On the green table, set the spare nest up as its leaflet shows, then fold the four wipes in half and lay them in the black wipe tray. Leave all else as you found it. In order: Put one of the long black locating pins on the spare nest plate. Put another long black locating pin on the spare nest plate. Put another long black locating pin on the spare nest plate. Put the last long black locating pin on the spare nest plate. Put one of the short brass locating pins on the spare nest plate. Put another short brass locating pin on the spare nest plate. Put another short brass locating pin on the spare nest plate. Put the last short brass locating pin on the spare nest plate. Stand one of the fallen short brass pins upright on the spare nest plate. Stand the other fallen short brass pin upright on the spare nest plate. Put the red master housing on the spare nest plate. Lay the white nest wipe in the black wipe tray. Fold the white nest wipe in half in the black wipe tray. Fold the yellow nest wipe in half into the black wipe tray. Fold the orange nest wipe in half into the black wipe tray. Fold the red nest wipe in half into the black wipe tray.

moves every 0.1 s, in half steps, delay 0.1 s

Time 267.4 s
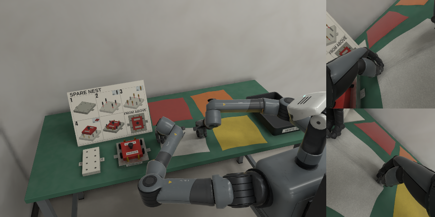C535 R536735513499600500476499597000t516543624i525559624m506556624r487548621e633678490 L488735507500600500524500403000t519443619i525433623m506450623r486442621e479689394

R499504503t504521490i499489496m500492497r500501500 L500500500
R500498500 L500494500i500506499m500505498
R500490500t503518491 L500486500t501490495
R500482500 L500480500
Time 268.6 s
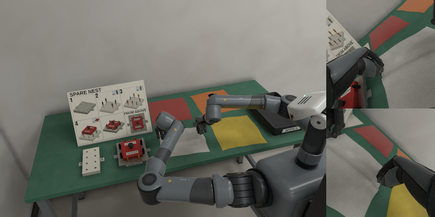C535 R536727513499600500476500597000t517547622i524557624m506553624r487551621e633674491 L488727507500600500524500403000t519447620i526431624m506452623r487443621e479686394

hold
hold
Rm500500499 Lt498513504i501493502m500501497r500502499
Ri500499500 Lt498526506i502483503m500508482r501512489
Rt499501500 Lt497542504i503472500m500508465r501519469
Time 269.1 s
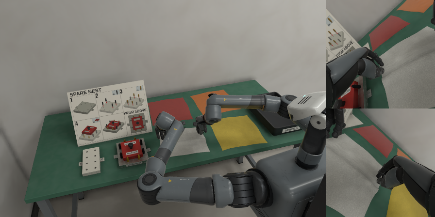C535 R536727513499600500476499597000t517544622i525558625m506553625r487551621e633674491 L488727507500600500524500403000t519454622i526425626m506454621r487445620e479686394

Rm500499500 Lt497545500i503474497m500503462r500514456
Lt500534498m500496472r500504463
Ri500499499 Lt501521497r499497477
Lt501513497
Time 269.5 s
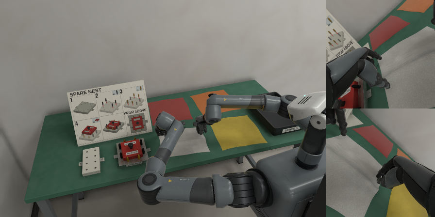C535 R536728513499600500476499597000t517545622i524558625m506553625r487551621e633674491 L488727507500600500524500403060t516503625i529396624m506458579r487461574e479686394

Lm500499498r500499495
hold
Rt499497501i500504502m500499499 Lt500502499
Rt498482504i501515503m500491488r500494494
